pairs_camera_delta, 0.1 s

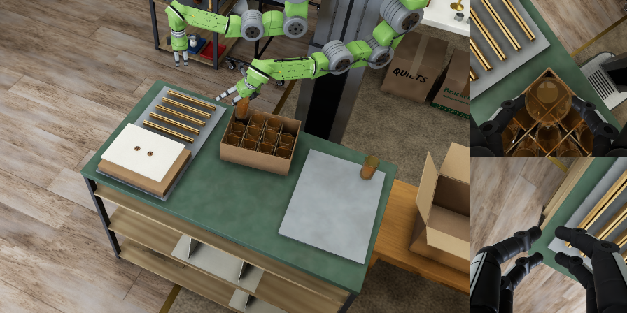R -239 -420 1992, -3 61 79, 20 78 -59, 15, tips 19 -15 146, 18 15 147, -18 15 146, -18 -15 147. L 25 -240 1800, -25 22 94, 88 -36 31, 126, tips 18 98 131, 18 -104 128, -18 -34 148, -18 35 148. Base. Camera 1482, 3 -61 -79

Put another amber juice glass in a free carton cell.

R: position x=+0 y=+0 z=+0 grip=-1 thumb thumb_x=+0 thumb_y=+0 thumb_z=+0 index index_x=+0 index_y=+0 index_z=+0 middle middle_x=+0 middle_y=+1 middle_z=+0 ring ring_x=+0 ring_y=+0 ring_z=+0 | L: position x=-1 y=+18 z=+23 rotation rx=+0.0 ry=-0.1 rz=+0.0 thumb thumb_x=+0 thumb_y=+0 thumb_z=+0 middle middle_x=+0 middle_y=+16 middle_z=-3 ring ring_x=+0 ring_y=-15 ring_z=-2 | base forward=+0 left=+0 turn_left=+0.0
